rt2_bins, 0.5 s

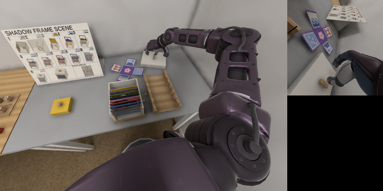R 620 -324 97, 37 -25 -89, 61 80 4, 35, tips 12 16 104, 20 63 105, 6 64 106, -8 34 55, -18 33 50. Base. Camera 113 -32 501, 48 -22 -85, -42 -91 0

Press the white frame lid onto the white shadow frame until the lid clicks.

0 142 106 116 120 126 138 142 128 128 128 128 128 128 128 128 128 128 128 128 128 128 128 128 128 128
